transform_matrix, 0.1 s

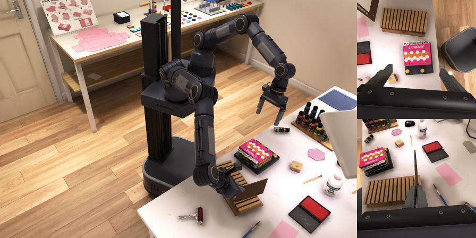R 538 -561 926, 47 55 -70, 74 -68 -3, 4. L 536 -174 997, -7 -33 -94, -80 59 -14, 110. Base. Camera 623 -1262 1826, -35 69 -64, 89 45 0
right matrix: 0.488 0.736 0.468 0.538 0.496 -0.676 0.545 -0.561 0.718 -0.034 -0.695 0.926; gripper: 0.004
left matrix: -0.599 -0.797 -0.074 0.536 -0.739 0.586 -0.332 -0.174 0.308 -0.144 -0.941 0.997; gripper: 0.110
base: 0.000 0.000 0.000

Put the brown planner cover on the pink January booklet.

right matrix: 0.562 0.650 0.512 0.531 0.310 -0.739 0.598 -0.563 0.767 -0.178 -0.616 0.968; gripper: 0.000
left matrix: -0.599 -0.797 -0.073 0.536 -0.739 0.586 -0.332 -0.174 0.307 -0.145 -0.940 0.997
